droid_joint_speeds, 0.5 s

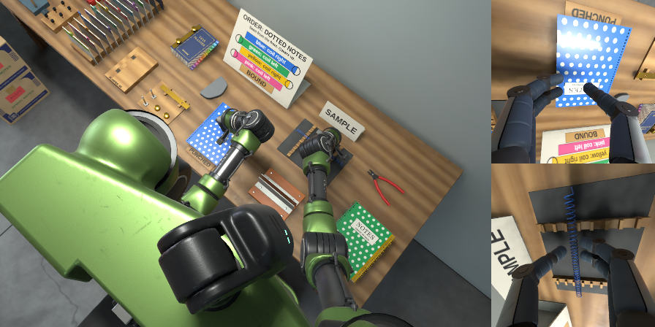R joints -37 27 48 -46 -41 -115, 608 94 34, 18 1 -98, -98 2 -18, 19, tips 0 -18 145, 12 18 147, -12 17 147. L joints 5 -6 102 -51 -91 -96, 418 364 99, -1 20 -98, -3 98 20, 29, tips 0 24 145, 12 -23 146, -12 -23 146. Torso joints 766. Base. Camera 33 -53 1336, 26 23 -94, 65 -76 -1

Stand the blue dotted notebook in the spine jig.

[0.00, 0.02, -0.05, -0.02, 0.01, 0.03, 0.91, 0.000, 0.009, 0.000, 0.000, -0.009, 0.000, 0.000, -0.009, 0.000, 0.00, 0.00, 0.00, 0.00, 0.00, 0.00, 0.76, 0.000, 0.000, 0.000, 0.000, 0.000, 0.000, 0.000, 0.000, 0.000, 0.000, 0.000, 0.000, 0.000]
